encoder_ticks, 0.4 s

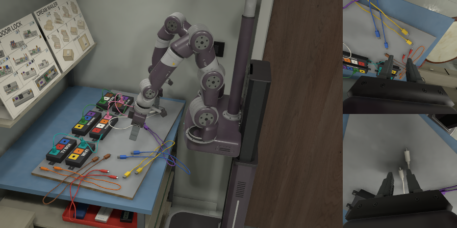R joints 11 26 22 119 -3 13 -48, 361 -250 58, -1 -1 -100, -65 76 -1, 36. L joints 17 -4 12 138 9 20 -20, 331 261 203, 24 2 -97, -9 100 0, 36. Torso joints 752. Base. Camera -18 1512 1074, 14 -85 -51, -98 -19 6
2172,2347,2296,3399,2011,2200,1497,36,2246,2004,2186,3617,2150,2279,1819,36,752,0,0,2048

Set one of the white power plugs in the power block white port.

2169,2382,2325,3374,1908,2181,1591,17,2247,2004,2186,3617,2150,2279,1819,36,752,0,0,2048
